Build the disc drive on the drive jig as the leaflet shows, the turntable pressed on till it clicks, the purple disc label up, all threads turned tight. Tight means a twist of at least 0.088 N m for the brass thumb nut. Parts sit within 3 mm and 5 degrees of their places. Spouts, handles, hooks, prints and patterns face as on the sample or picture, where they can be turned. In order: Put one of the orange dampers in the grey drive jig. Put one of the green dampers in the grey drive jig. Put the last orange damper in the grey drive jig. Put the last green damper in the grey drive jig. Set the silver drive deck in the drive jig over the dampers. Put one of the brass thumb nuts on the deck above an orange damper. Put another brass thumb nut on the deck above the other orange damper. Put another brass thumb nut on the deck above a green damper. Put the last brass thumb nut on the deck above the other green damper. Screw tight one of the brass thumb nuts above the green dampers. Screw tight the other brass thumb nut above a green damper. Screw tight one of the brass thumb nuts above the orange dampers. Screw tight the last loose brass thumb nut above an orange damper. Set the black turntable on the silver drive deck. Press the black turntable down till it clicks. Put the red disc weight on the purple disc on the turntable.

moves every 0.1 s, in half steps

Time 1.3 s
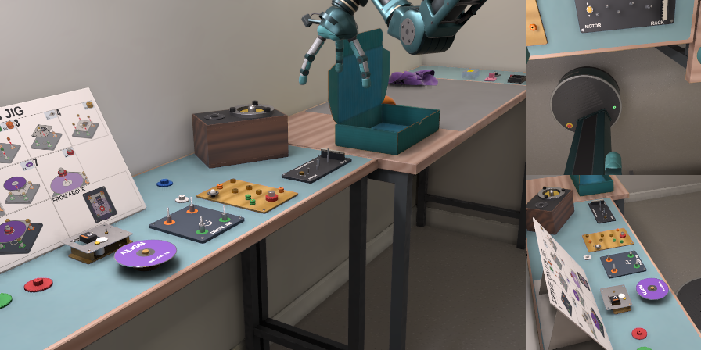C519 R538573629497600509595500532148t500416653i573542653m427542653e577542572

hold
R500496500
R500486500e500486500
R500478500e500478500
R500482500e501480498
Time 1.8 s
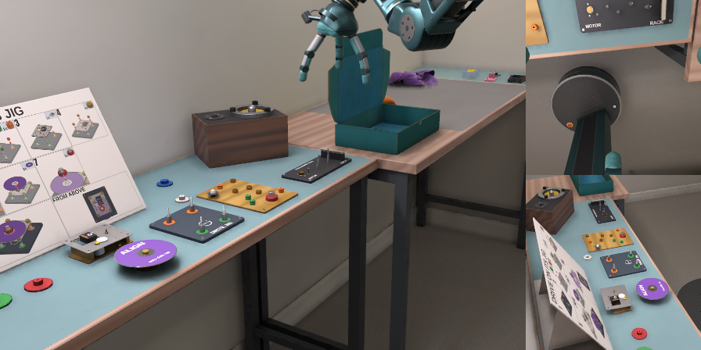C519 R538571629497600509595500532148t500416653i573542653m427542653e577539572

hold
hold
hold
hold
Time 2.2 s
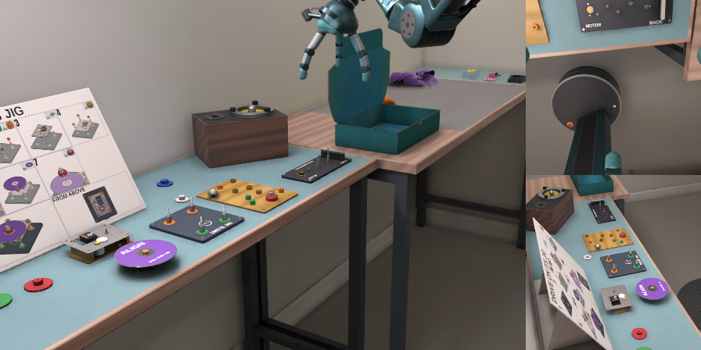C519 R538570629497600509595500532148t500416653i573542653m427542653e577539572

R499502502503498499500
R499506502507496499500
R497512503510492498500
R493516506514488497500
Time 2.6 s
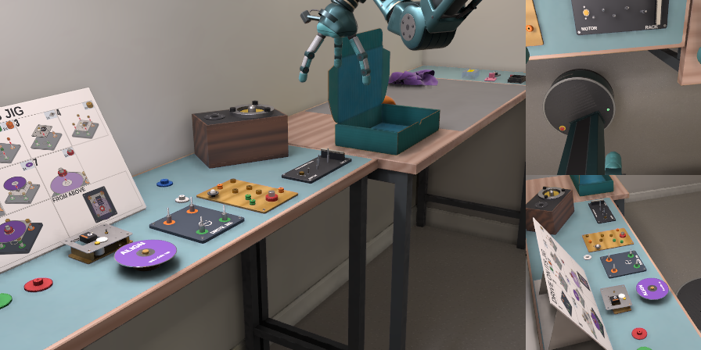C519 R538571630498599512594498534148t500416653i573542653m427542653e576540571

R492520508519484497500
R492524509524480495500
R490526509527476492500
R487526510532472492500
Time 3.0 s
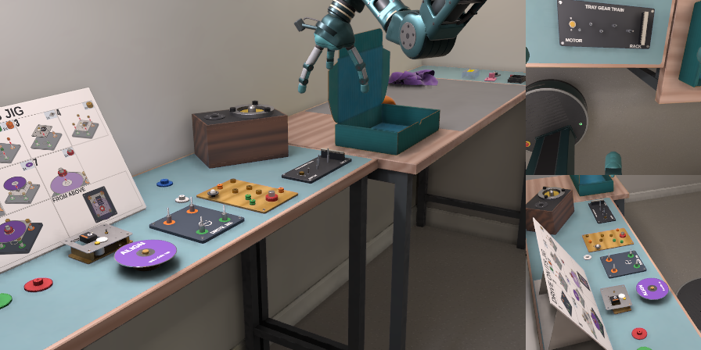C519 R536576632498596528588488546148t500416653i573542653m427542653e575543567

R487528510534468491500
R485528509538464488500
R482526505539460486500
R480524500542456483500
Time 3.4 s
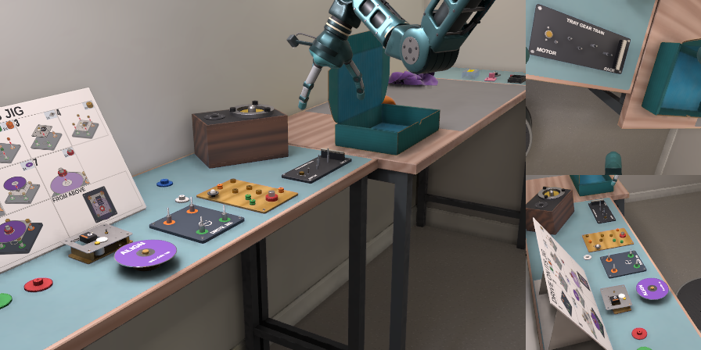C519 R533582634495584553570465562148t500416653i573542653m427542653e575549560

R477520497544452480500
R475518491546446479500
R474516484545442476500
R474516475547440472500
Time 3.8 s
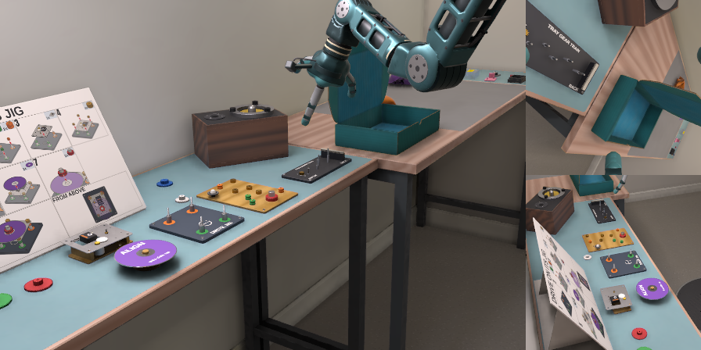C519 R528585633484568572542439567148t500416653i573542653m427542653e576556550

R471512466547436468500
R471512457546432465500
R470512448545430463500
R474516440544430458500
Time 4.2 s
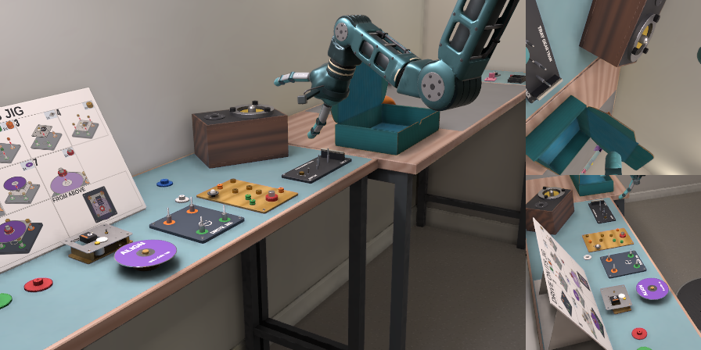C519 R522587625462549578495415552148t500416653i573542653m427542653e579562538

R478520431542428455500
R484522426539428451500
R491526422537428451500
R498528419536428448500
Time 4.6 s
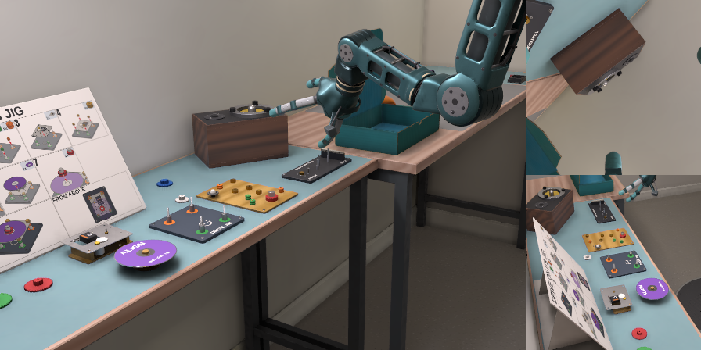C519 R517592608438546564444417506148t500416653i573542653m427542653e585566526

R507532418534430447500
R517532420533432445500
R526532426530436446500
R534530432527440444500
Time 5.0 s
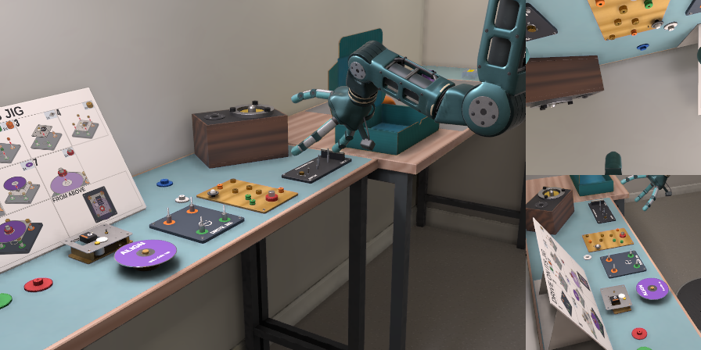C519 R521599592433559544426448458148t500416653i573542653m427542653e593568516

R542530438527444444500
R546526444524446445500
R550522450523450447500
R551516459520456450500
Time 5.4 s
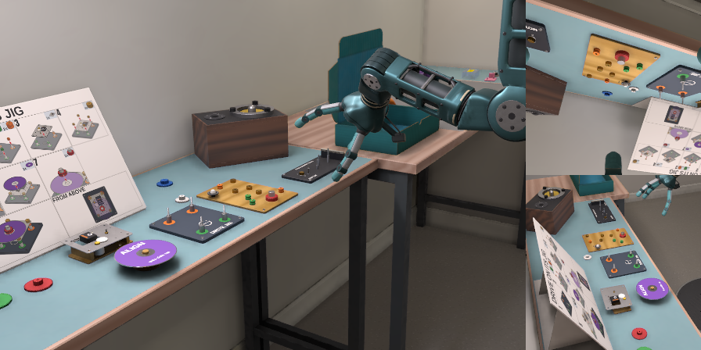C519 R531604580445577533435486426148t500416653i573542653m427542653e601568508

R552514466518460453500
R549510473517466457500
R546506479515470461500
R541502485513474466500
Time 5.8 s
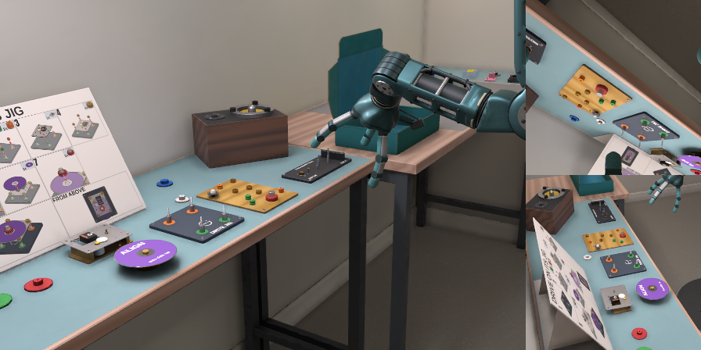C519 R542606575463587531454512412148t500416653i573542653m427542653e608568504

R535500489510478472500
R528500490510484478500
R522498494508488482500
R515500496506492487500
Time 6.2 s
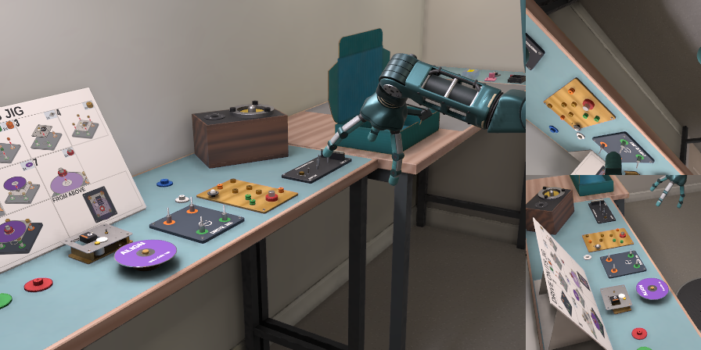C519 R548606574473590533467524409148t500416653i573542653m427542653e611567502

R507500499
hold
hold
hold
B503500501
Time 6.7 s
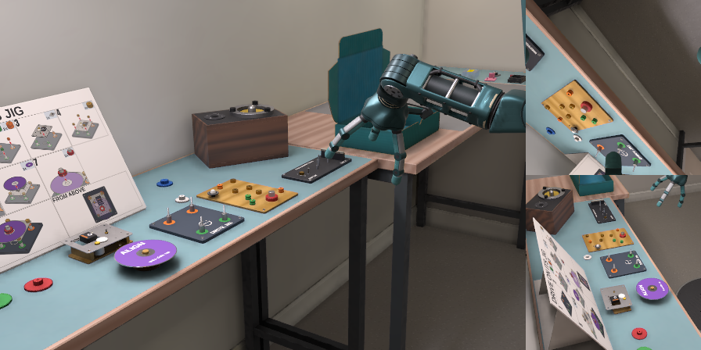C519 R548606573474590533468524408148t500416653i573542653m427542653e612567501

B511500506
B524500513
B538501521
R490502502 B551501528
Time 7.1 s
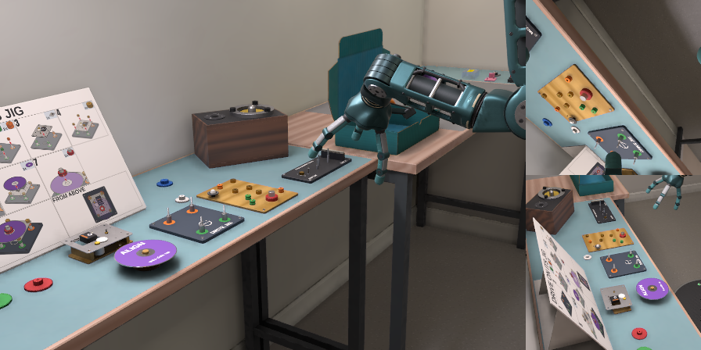C519 R536605573472590532472524407148t500416653i573542653m427542653e604567503

B560502532
R491502500 B565502534
B567502536
B565502534
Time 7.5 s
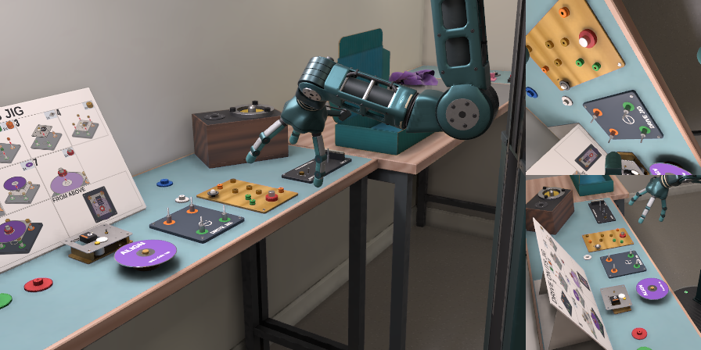C519 R507606572470591530480524405148t500416653i573542653m427542653e579567509

B561502533
B553502528
B543501522
B530501515
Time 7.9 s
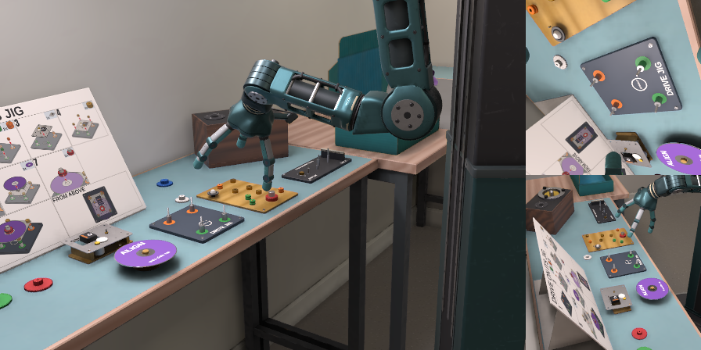C519 R477606568468591527488524404148t500416653i573542653m427542653e557567511

B516500508
hold
hold
hold
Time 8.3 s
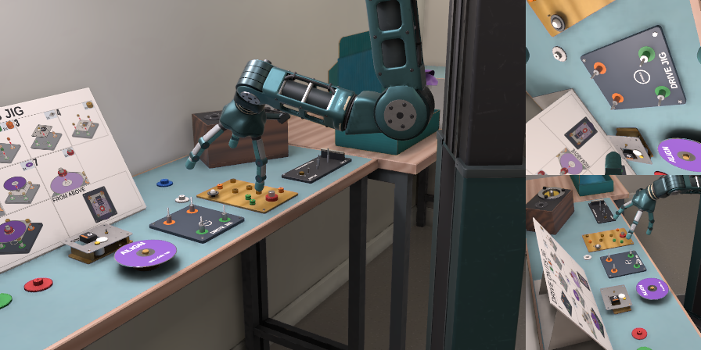C519 R476606568467590527489524404148t500416653i573542653m427542653e553567512

hold
R496502500
hold
hold
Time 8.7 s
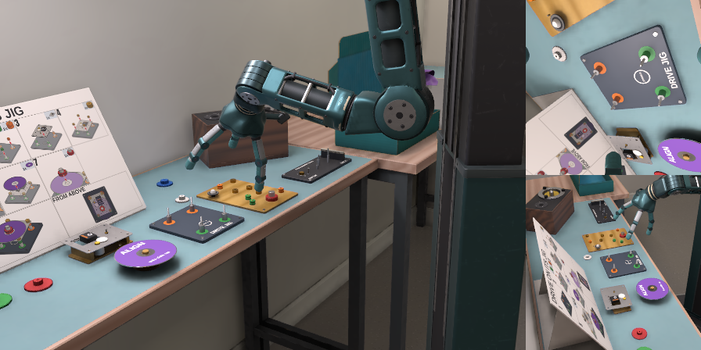C519 R475606568467591527489524404148t500416653i573542653m427542653e554567512

hold
R504500502
R499502513499502497500t500506500i495497500m505497500
R496506524498506495500t500512500i490494500m510494500
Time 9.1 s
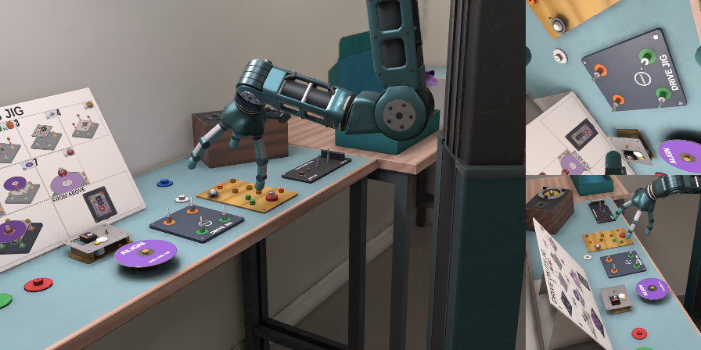C519 R475606569468591527488524404144t500420653i570540653m430540653e553567512

R493508536498508495500t500511500i490494500m510494500
R494510539498508495500t500509500i491495500m509495500
R497510542498508495500t500506500i491495500m509495500
R498510540498510495500t500505500i491495500m509495500
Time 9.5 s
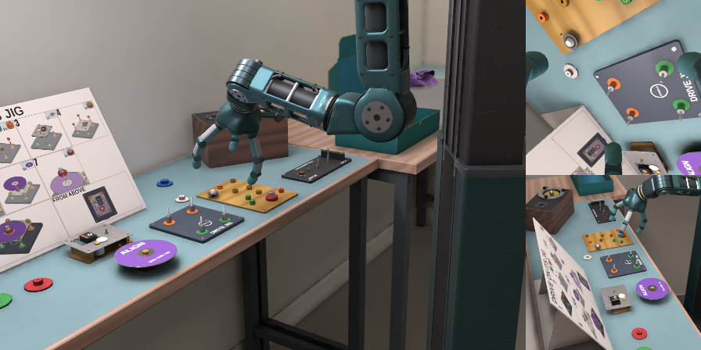C519 R474608576472592527484523404120t500431653i559534653m441534653e546568513

R498510540500510496500t500505500i491495500m509495500
R496512540500508496500t500507500i491495500m509495500
R495512541500508496500t500508500i490494500m510494500
R496514540501508498500t500508500i490494500m510494500
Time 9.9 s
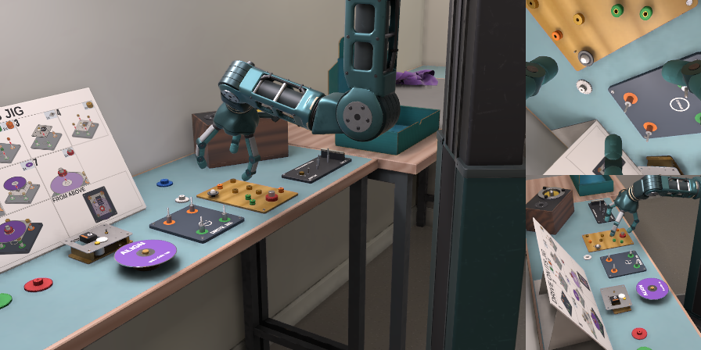C519 R474610584477593527479523405097t500439653i548527653m453527653e539569517

R496514540501508498500t500508500i490494500m510494500
R497516538502506501500t500508500i490494500m510494500
R497516538502506501500t500508500i489494500m511494500
R499518537501506503500t500509500i489494500m511494500
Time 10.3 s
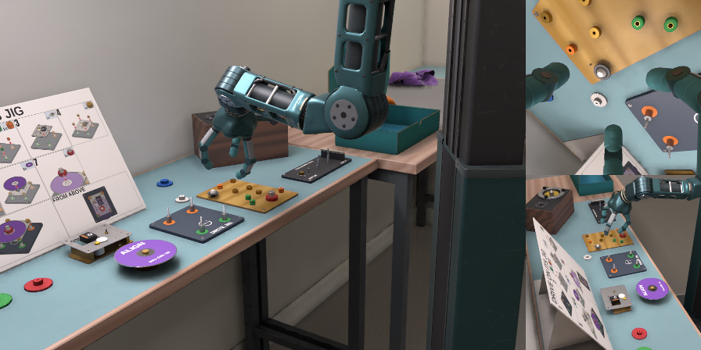C519 R473614592478593529475523406072t500449653i535520653m465520653e534568520

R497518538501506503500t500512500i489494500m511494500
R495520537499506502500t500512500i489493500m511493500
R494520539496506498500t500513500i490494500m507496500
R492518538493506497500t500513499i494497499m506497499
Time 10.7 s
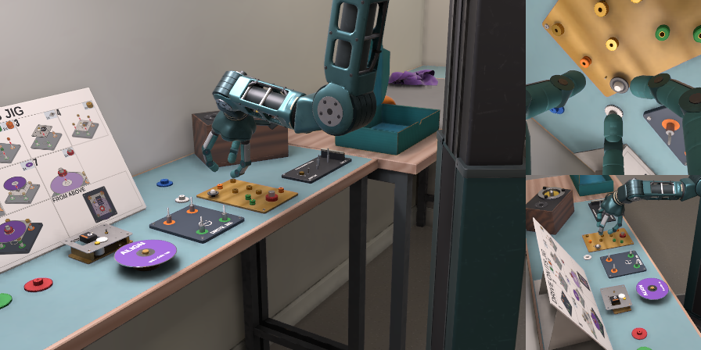C519 R472618601479594529470522407040t500466653i521512653m478513653e530568524

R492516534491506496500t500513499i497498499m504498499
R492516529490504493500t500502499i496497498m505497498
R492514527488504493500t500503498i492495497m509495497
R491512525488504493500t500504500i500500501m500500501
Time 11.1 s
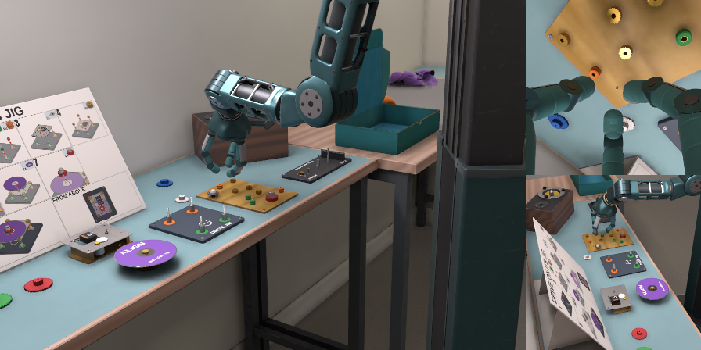C519 R471622607484596521468515407025t500474651i515509651m485509651e523566532

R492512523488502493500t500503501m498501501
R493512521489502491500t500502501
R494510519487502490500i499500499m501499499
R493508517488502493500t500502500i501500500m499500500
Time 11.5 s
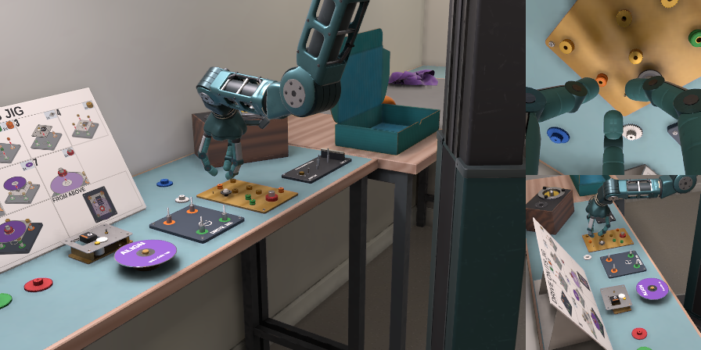C519 R469624611491599513467509406026t500477652i518510652m482510652e516563539

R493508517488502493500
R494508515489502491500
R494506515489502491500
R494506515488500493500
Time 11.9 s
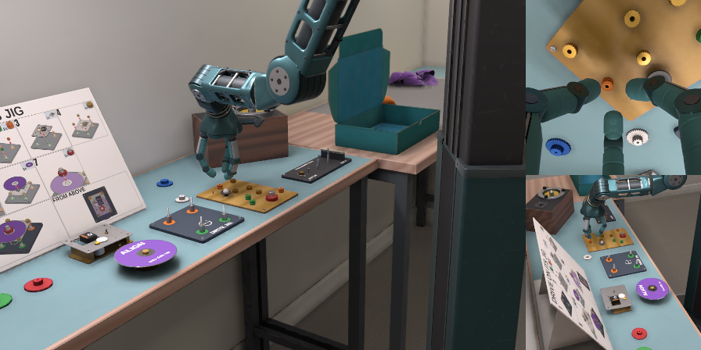C519 R468625614496600506466504406027t500478652i519511653m481511652e510559546

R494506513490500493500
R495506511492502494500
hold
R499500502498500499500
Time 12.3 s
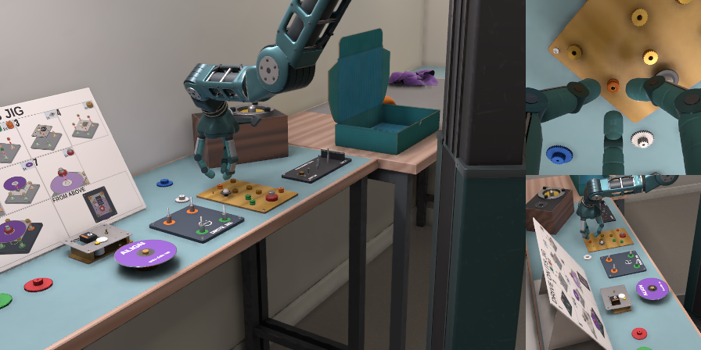C519 R467627616500600500466500406027t500478652i519511653m481511652e506554552

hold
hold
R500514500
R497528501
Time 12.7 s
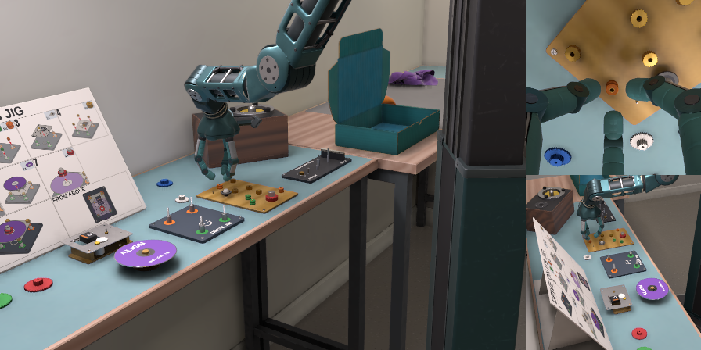C519 R468628615500600500466500406027t500478652i519511653m481511652e506554552

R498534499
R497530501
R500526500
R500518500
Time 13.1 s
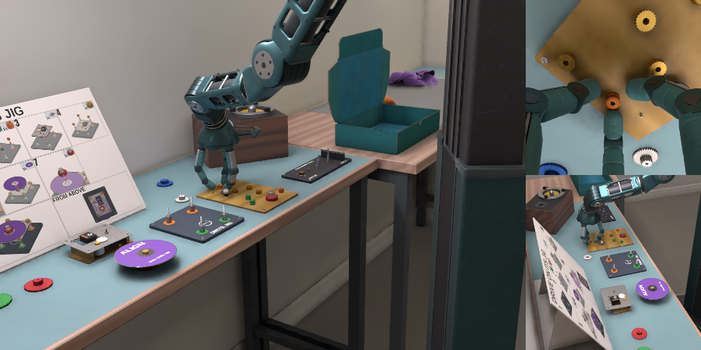C519 R467634616500600500466500406027t500478652i519511652m481511652e503552554

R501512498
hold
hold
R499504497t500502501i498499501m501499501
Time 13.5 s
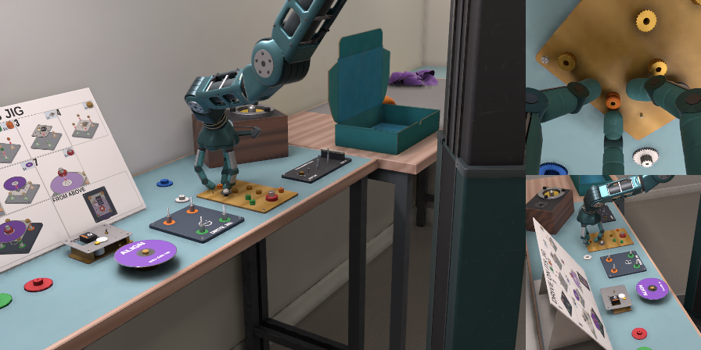C519 R467634616500600500466500406027t500478652i519511652m481511652e503552555

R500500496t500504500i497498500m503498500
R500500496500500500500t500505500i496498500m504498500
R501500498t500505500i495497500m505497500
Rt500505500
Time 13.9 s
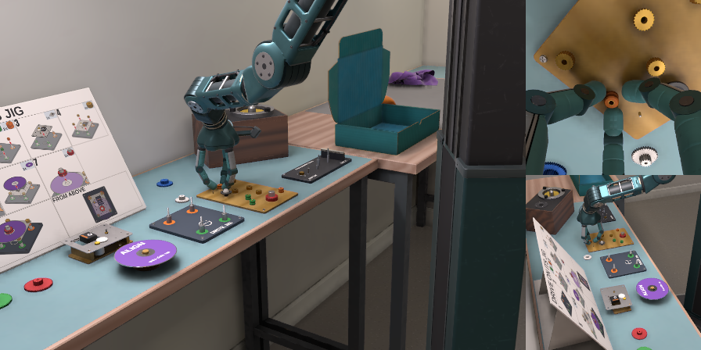C519 R467634615500600500466500406016t500484653i515508653m485508653e504553554

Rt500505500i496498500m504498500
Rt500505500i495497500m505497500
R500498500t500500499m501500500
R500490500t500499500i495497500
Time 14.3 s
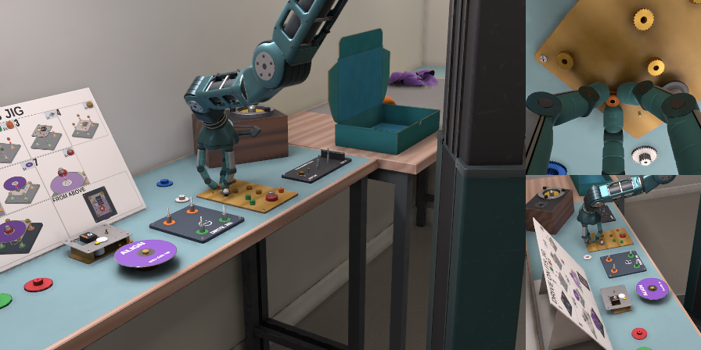C519 R467633615500600500466500406011t500486653i511506653m487508654e504553554

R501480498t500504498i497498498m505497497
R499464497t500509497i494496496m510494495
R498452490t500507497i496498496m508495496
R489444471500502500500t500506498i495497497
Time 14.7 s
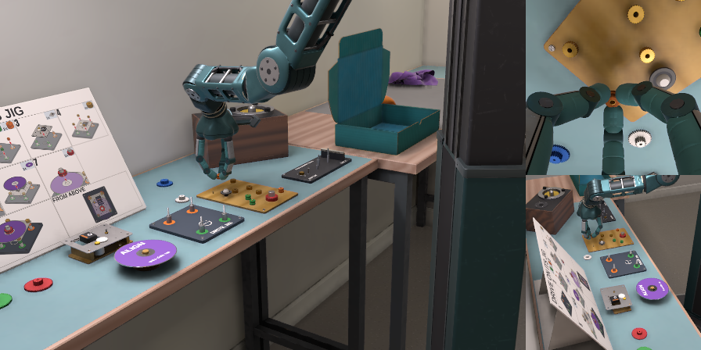C519 R467627615500600500466500406009t500488652i510506652m488507653e506555551

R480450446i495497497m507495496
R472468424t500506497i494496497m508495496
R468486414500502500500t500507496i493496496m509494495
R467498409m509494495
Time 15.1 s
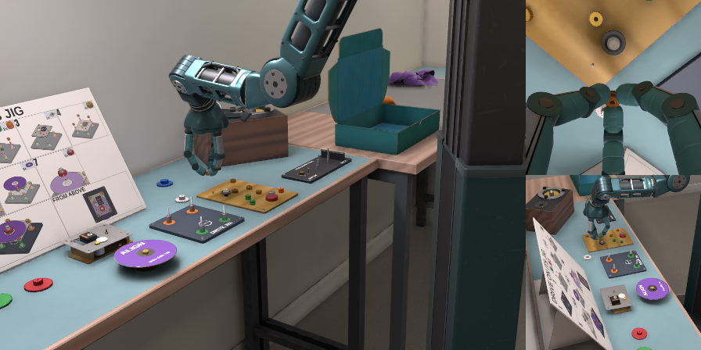C519 R462620601500600501465500406008t500488652i510506652m488507653e507559543

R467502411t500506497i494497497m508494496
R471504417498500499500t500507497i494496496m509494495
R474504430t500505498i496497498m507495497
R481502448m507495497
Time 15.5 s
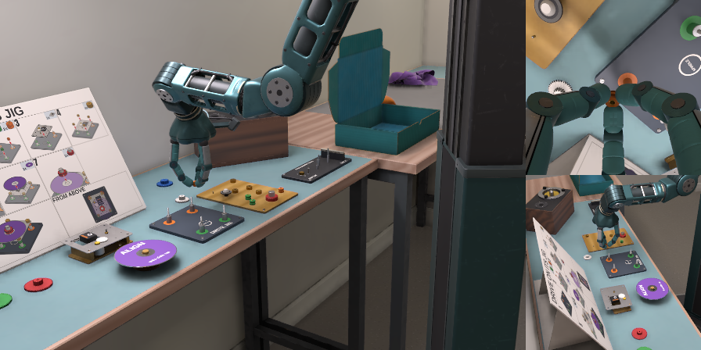C519 R455620583500600501465501407009t500488652i510506652m488507653e507561535

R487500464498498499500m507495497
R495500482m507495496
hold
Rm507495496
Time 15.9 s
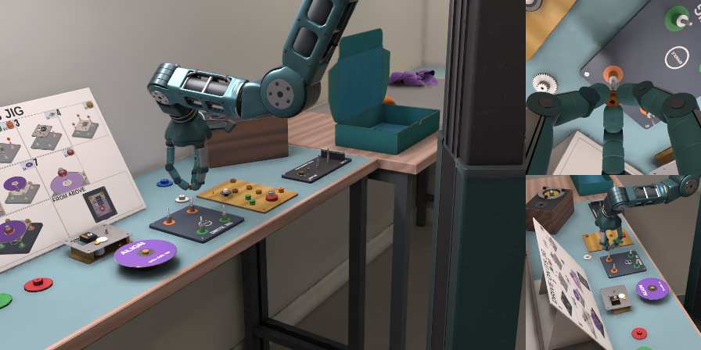C519 R454620579500600500465500406009t500488653i510506652m488507653e507561533

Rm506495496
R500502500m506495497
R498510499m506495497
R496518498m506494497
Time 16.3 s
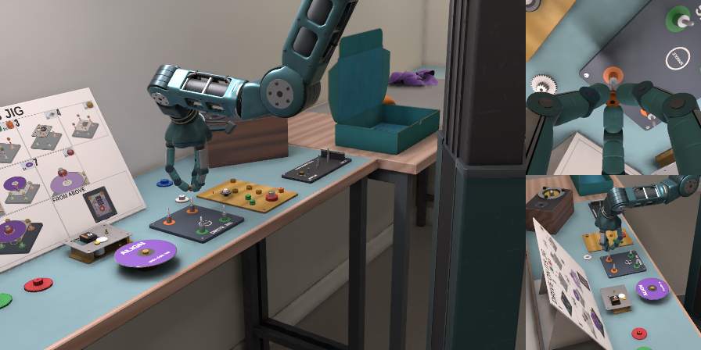C519 R454621579500600500465500406009t500488653i510506652m488507653e507561533

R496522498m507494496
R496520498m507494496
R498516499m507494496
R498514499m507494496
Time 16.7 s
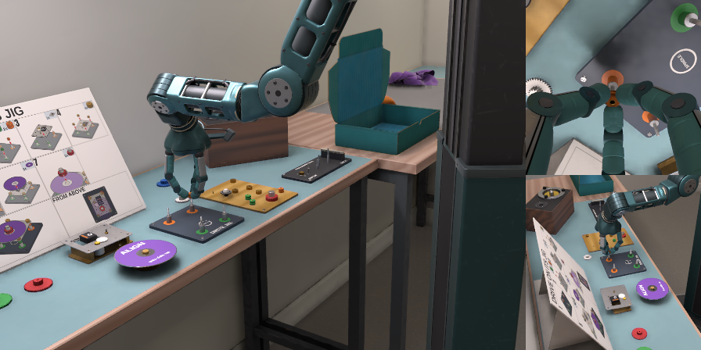C519 R453625579500600500465500406009t500488653i510506652m488507653e506561533

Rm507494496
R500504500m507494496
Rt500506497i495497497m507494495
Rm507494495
